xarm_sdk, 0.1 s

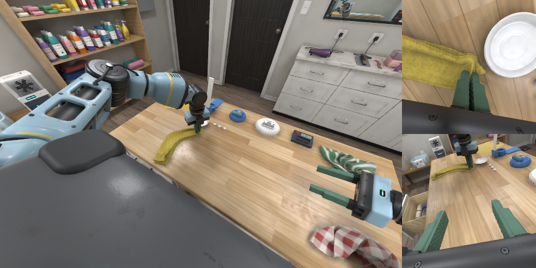R 463 -143 1017, 17 92 -34, 98 -18 -2, 68. L 565 332 866, 0 0 -100, 83 -56 0, 3. Base. Head 32 47. Camera 136 42 1391, 58 36 -73, 53 -85 0
right.set_servo_cartesian([463.3, -142.8, 1016.7, -177.0, -69.9, 76.7])
right.set_gripper_position(528)
left.set_servo_cartesian([565.5, 332.1, 866.0, 179.8, -0.2, 55.8])
left.set_gripper_position(24)
base.move(0.0, 0.0, 0.0)
head.move(32.1, 46.9)

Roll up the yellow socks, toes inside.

right.set_servo_cartesian([463.7, -142.5, 1016.8, -177.0, -69.9, 76.7])
left.set_servo_cartesian([566.1, 333.1, 863.9, 179.8, -0.2, 55.9])
left.set_gripper_position(25)
base.move(0.0, -0.1, 0.0)
head.move(32.1, 47.0)
